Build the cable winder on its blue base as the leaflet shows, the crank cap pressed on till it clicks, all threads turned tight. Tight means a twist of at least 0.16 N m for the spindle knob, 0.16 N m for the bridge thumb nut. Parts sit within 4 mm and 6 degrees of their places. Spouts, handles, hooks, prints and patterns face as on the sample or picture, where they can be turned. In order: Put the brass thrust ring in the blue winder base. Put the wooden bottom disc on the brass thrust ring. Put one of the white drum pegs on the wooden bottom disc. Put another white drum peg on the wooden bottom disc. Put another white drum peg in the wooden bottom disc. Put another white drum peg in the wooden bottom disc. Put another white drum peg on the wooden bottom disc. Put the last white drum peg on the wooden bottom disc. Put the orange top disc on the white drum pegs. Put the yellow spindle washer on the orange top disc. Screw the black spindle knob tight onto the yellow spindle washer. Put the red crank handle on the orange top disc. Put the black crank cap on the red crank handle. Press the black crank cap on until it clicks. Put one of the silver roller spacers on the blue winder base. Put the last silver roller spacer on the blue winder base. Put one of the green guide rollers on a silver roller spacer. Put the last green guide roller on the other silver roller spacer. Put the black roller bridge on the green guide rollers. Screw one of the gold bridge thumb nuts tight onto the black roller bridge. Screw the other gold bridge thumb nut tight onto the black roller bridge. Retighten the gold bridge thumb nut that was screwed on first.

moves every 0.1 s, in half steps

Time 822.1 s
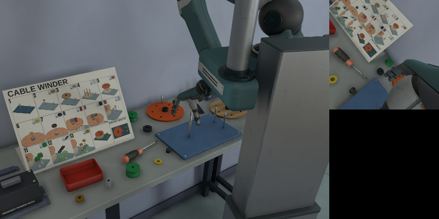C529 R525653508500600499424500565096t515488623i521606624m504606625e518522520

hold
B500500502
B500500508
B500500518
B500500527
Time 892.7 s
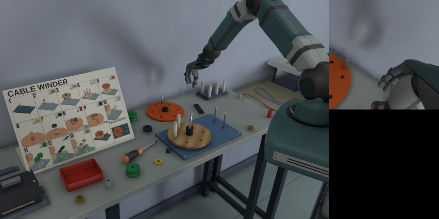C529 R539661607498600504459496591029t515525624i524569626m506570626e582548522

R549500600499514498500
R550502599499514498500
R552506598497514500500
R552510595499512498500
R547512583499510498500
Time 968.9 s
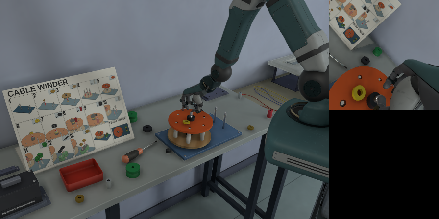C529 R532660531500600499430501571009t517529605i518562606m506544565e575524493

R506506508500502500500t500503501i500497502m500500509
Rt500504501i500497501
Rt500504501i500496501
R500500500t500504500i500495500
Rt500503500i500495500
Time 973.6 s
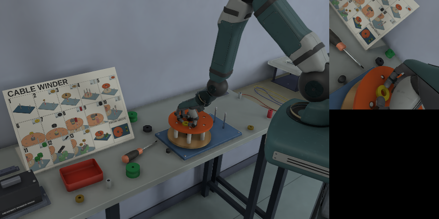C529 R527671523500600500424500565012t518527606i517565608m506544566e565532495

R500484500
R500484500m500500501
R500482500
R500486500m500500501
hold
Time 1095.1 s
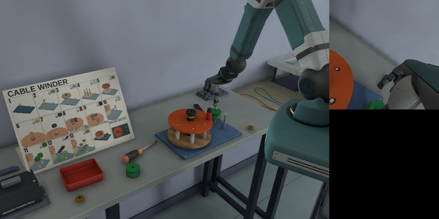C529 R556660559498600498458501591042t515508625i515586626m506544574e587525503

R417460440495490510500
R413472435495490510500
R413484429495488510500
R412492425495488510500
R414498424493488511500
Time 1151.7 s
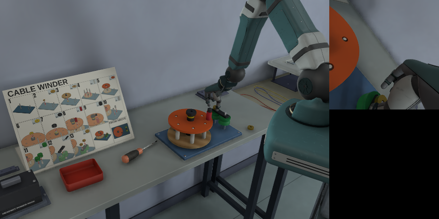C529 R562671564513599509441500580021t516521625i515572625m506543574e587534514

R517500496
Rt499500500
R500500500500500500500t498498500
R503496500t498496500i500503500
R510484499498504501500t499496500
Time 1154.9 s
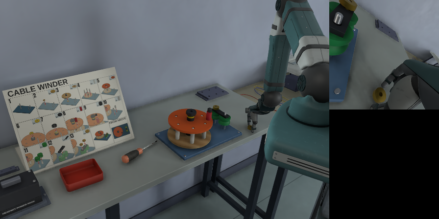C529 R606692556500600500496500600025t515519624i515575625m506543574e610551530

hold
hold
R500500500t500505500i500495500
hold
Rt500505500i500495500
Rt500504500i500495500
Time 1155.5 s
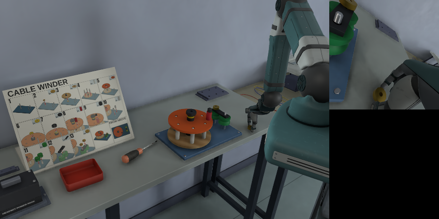C529 R606692556500600500496500600017t515524624i515570626m506543574e610551531

Rt500504500i500495500
Ri500495500
Rt500499500
Rt500503499i500496499
Rt501507498i501492497m500500498
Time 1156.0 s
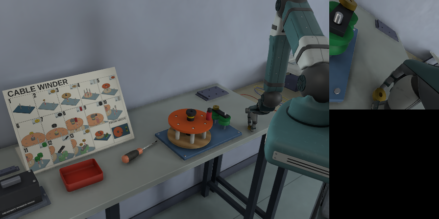C529 R606692556500600500496500600014t515525624i515566626m506543574e610551530

Rt501511497i501490497m500500497
Rm500500497
Rm500500497
Rm500500497
Rm500500497
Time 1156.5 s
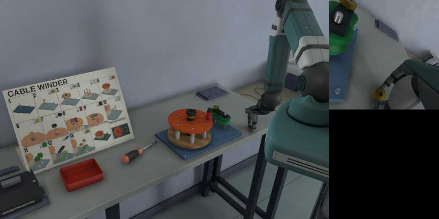C529 R606692556500600500496500600012t515527624i515566625m506543569e610551531

hold
R500490500m500500497
R500476500
R497458500m500500497
R493440498500498500500
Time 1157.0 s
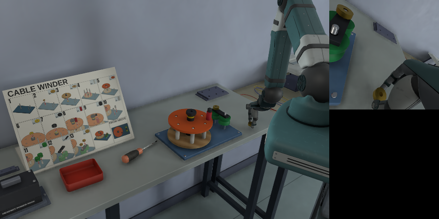C529 R605686556500600500496500600012t515527624i515566625m506543565e610546528

R483426499500496500500m500501498
R475416498500492500500
R461418497500488500500
R442426494500484500500
R425446493500480500500
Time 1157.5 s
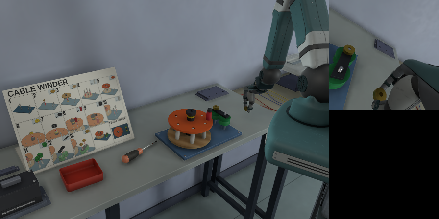C529 R595665555500600501485499599013t515527624i515566625m506544563e606527512

R413472490498476501500
R412492489498476501500
R419504488500478500500
R437510488500484500500
R454512489500490503500
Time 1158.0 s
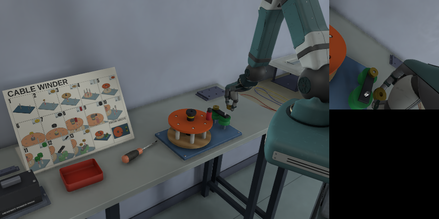C529 R576664553500600500467500594013t515527624i515566625m506544563e596526508

R471512493501494502500
R485510497500496500500
R492504499
R496502498
hold
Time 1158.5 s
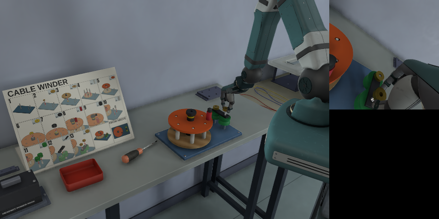C529 R573666552500600500465500594013t515527624i515566625m506544563e593527509

hold
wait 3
R502502499
R502504499
R502506499
R500506500
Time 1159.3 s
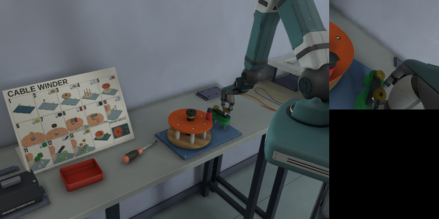C529 R573667552500600500465500594013t515527624i515566625m506544563e593528510

R500506500
R500508500
R500508500
R500508500
R500508500
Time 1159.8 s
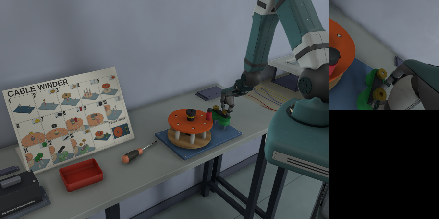C529 R573669552500600500465500594013t515527624i515566625m506544563e592530511

R500506500
R500504500
hold
hold
R499498498503490495500t500504499i501495499
R497496497505480488500t500499500i500499500
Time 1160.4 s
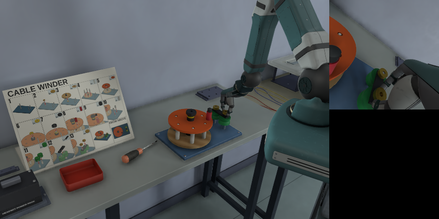C529 R573670552500600500464500593013t515527623i515566625m506544563e592531512

R497496497505476485500t500498500i500502500
R497496497508476485500t500496500i500503500
R497498497510476487500t500497500
R496500493508478488500t500499500
R491502471503482492500i500501500m500500502
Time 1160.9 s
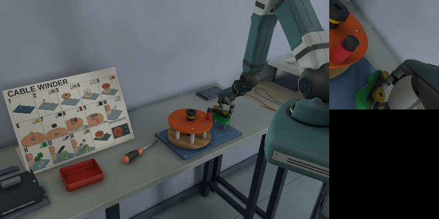C529 R573669551514599510443500582018t515524624i515570625m506544563e590530511

R486500456502486496500t500500501i500501500m500499504
R501500483500498500500
R521500519500508500500
R542500527500514500500m500500501
R552502521500516500500
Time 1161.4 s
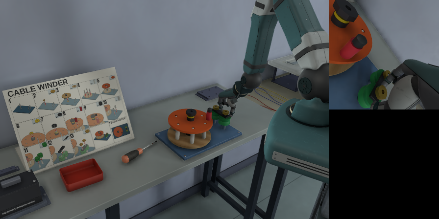C529 R574669549515598511442500581021t515524624i516575626m506543567e591530511

R521502534500508500500i500494499
R478500551500498500500i500494499
R460500524500492500500t500499500i500499500m500500503
R463500484500490500500i500501500m500500502
R457498471500488500500t502499500m500500502
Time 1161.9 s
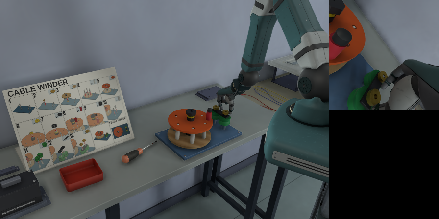C529 R572670555515598511442500581022t511520625i515571625m506543569e590531512

R451498479500486500500m500500502
R481500466t505505499m500500502
R524502451500502500500t504507499m500500502
R543500476501508502500t501502500m500500502
R538498517500512500500t499500500m500500502
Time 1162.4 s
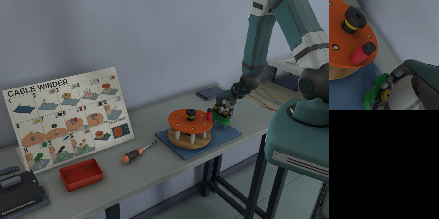C529 R572670546514598512439499579019t517523624i515572625m506543572e589530510

R542500527500514500500
R551502522500516500500
R521502534i499494499
R478500551500498500500
R460500524499492498500i500499500m500500501
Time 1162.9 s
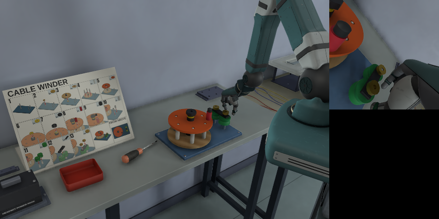C529 R576670556515598511445499584020t515522624i515571625m506543573e592531513

R463500481499490498500
R457498471500486500500
R451498479501486502500t505502500
R481500466t505505500
R524502451500502500500t503507500
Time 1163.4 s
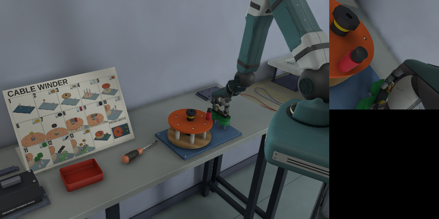C529 R567670550514598512437500578022t515520624i515572625m506543574e587531510

R543500476500508500500t500502500
R538498517500512500500
R542500527500514500500t499499500
R552502521500516500500
R521500534500508500500i499494500
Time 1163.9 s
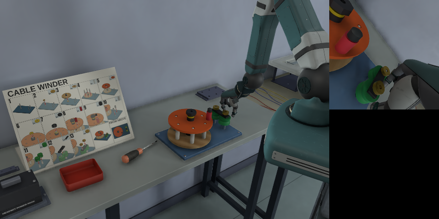C529 R578670551515598510446499584022t515522624i515575626m506543574e593530512

R478500551500498500500
R460500524499492498500i500499500
R463500481499488498500
R457500471500486500500
R451500479501486502500
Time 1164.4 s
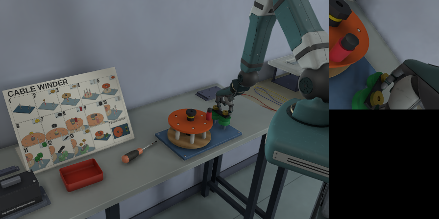C529 R570670553515598511440500580025t511518625i515571625m506543574e589531511

R481500466t505505500
R524500451500502500500t503507499
R543500476500508500500t501502500
R538500517500512500500
R542502527500514500500t499499500
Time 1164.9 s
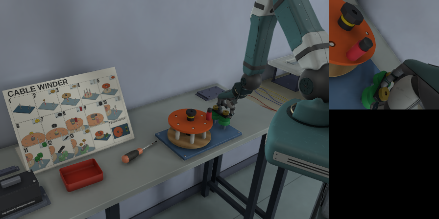C529 R573670548515598511441499581021t516522624i516575626m506543574e590530511

R555502516500516500500
R544500502i499494499
R520498499500504500500i500494499
Ri500499500
R500502503
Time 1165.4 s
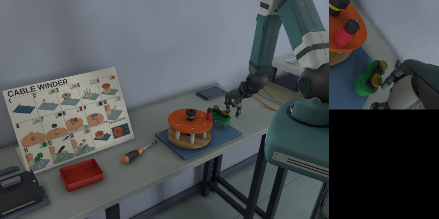C529 R580670550515598510447499585020t515522624i515571625m506543574e594530512

R498500507
R479500531500498500500
R459500551500494500500
R456500522499490498500
R462500480500488500500
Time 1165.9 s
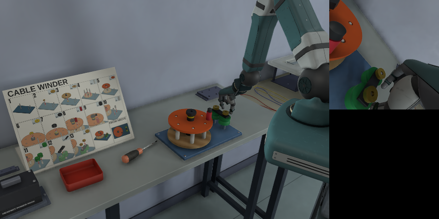C529 R574670557515598510444500583021t515522624i515572625m506543574e592531513

R456500470500486500500
R451500479500488500500t504502500
R483500467t505505500
R524500451501502502500t503507500
R542500475501508502500t501502500
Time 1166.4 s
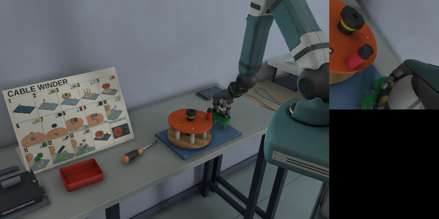C529 R569670547514598512438500578020t516522624i515572625m506543574e588530510

R537500516500512500500t499500500
R542502527499514498500
R552502521499514498500
R521500534i500494499
R478500551500498500500
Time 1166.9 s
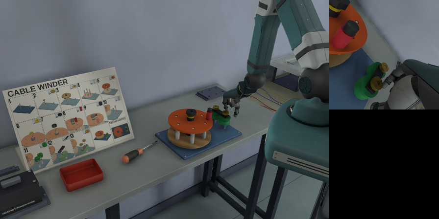C529 R578670553515598510446500584021t515522624i515572625m506543574e593531513

R460500524500492500500i500499500
R462500483500490500500
R458498473500486500500
R452498478500486500500t505503500
R481500466
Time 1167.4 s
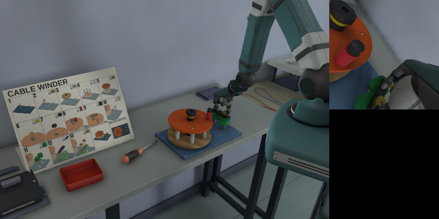C529 R568670552515598511438500578025t513517625i515572625m506543574e587531511

R524502451501502502500t504507499
R543500476501508502500t501502500
R538498517500512500500t499500500
R542500527499514498500
R551502522499516498500
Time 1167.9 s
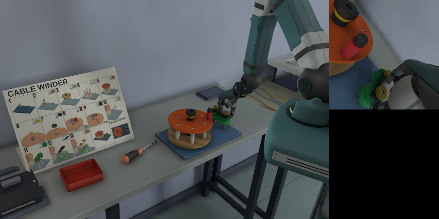C529 R575670550515598511443500582022t516522624i515576626m506543574e591530512

R521500534500508500500i500494499
R478500551500498500500
R460500524500492500500i500499500
R463502481500490500500
R457500471500486500500
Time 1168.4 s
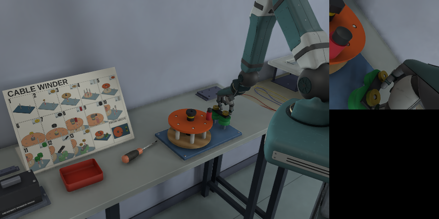C529 R573671556515598510443500582022t512520624i515572625m506543574e590531512

R451498479500486500500t505502500
R481500466t506505500
R524500451501502502500t504507499
R542500475501508502500t501502500
R538500517500512500500t499500500
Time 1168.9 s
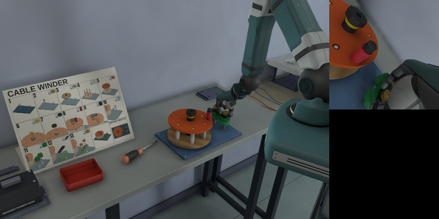C529 R572670546514598512439499580020t517523624i515572625m506543574e589531511

R543502529499514498500
R552502521499514498500
R521500534i499494499
R476500549500498500500
R459500522500492500500i500499500
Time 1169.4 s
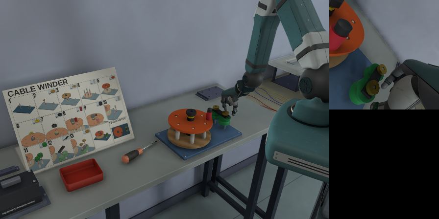C529 R576671556515598510445500584020t516522624i515571625m506543574e592532513

R463500481500490500500
R458498473500486500500
R451498479500486500500
R481500466t504505500
R524502451500502500500t503506499
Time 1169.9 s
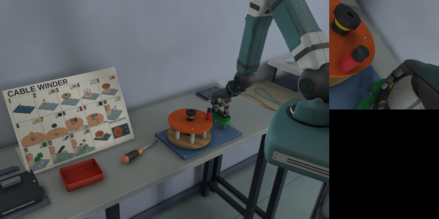C529 R567671550515598511437500578022t515521625i515572625m506543574e587531511

R543500476501508502500t500502500
R538500517500512500500t499500500
R542502527500514500500
R555502516500516500500
R545500504
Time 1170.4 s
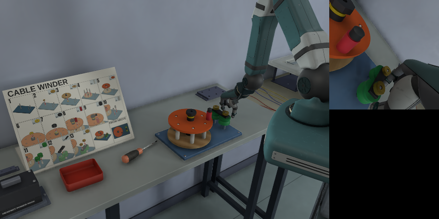C529 R578671550515598510445499584022t515523625i515576626m506543574e593531513

Ri500494499
Ri500498500
hold
R504500502i500501500
hold
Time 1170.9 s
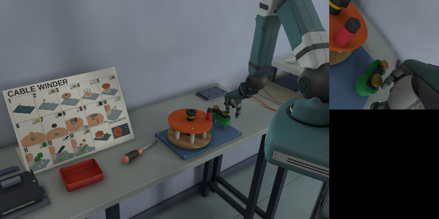C529 R581671550515598510447500585020t515522625i515571626m506543574e594531513

R489500518
R466500547500496500500
R456500540500492500500
R460500500500490500500
R458498473500488500500
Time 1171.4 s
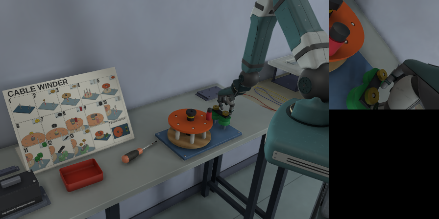C529 R574671557515598511444500583021t515522625i515572625m506543574e591532513

R449498478500486500500
R464500473500490500500t506504500
R505500454t505507499
R536500459500504500500t502504499
R538498499501510502500t500501500
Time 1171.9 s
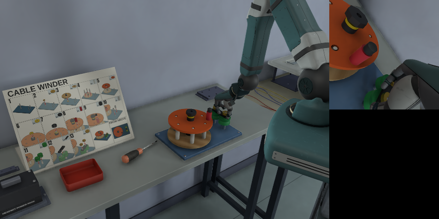C529 R571671546515598512438500579020t516522624i515572625m506543574e588531511

R539500527500514500500
R551502522499516498500t499499500
R541502526500512500500i499495500
R498500547500504500500i499493499
R465500543500496500500i500497500
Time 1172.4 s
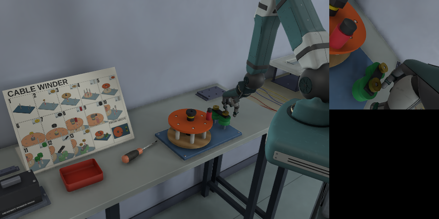C529 R577671554515598510446499584021t515522624i515572625m506543574e593532513

R462500501499490498500i500499500
R462498474500488500500
R451498476501486502500
R466500487t505505500
R515500493500504500500t504507500
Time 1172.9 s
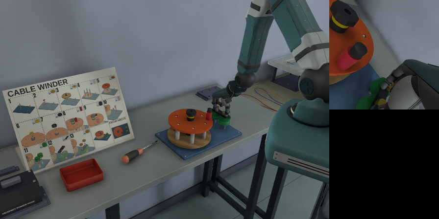C529 R567671552514598512438500578024t515518624i515572626m506543574e587532511

R543500495500510500500t502506500
R530500495t500504500
R507500496500502500500t499501500
R499500498t498499500
Rt499498500
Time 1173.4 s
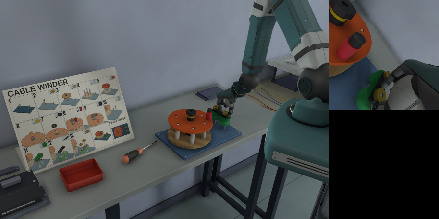C529 R572671551515598511442500581019t516524624i515572626m506543574e590531512

R501494502t499498500
R500484500
R500474500
R500466500
R500470500
